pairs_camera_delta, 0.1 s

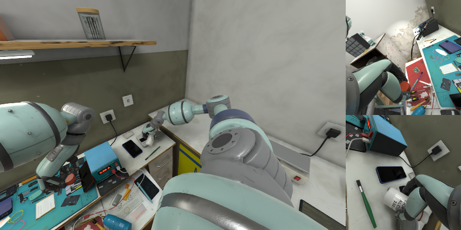R -156 158 805, 10 71 70, -98 -4 18, 41, tips 15 16 124, 21 73 125, 4 71 125, -13 68 121. L -339 204 372, -1 84 55, 46 -48 74, 24, tips 15 -26 124, 24 -64 126, 6 -65 125, -10 -42 57. Camera 654, 1 -83 -56

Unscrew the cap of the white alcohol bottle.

R: position x=+0 y=+3 z=-1 rotation rx=-2.6 ry=+0.1 rz=+0.6 grip=-15 thumb thumb_x=+1 thumb_y=+29 thumb_z=-7 index index_x=-1 index_y=-17 index_z=-4 middle middle_x=+0 middle_y=-8 middle_z=-2 ring ring_x=+1 ring_y=-4 ring_z=-1 | L: grip=-15 thumb thumb_x=+2 thumb_y=-19 thumb_z=-6 index index_x=-2 index_y=+12 index_z=-3 middle middle_x=+0 middle_y=+9 middle_z=-3 ring ring_x=+0 ring_y=+1 ring_z=+1
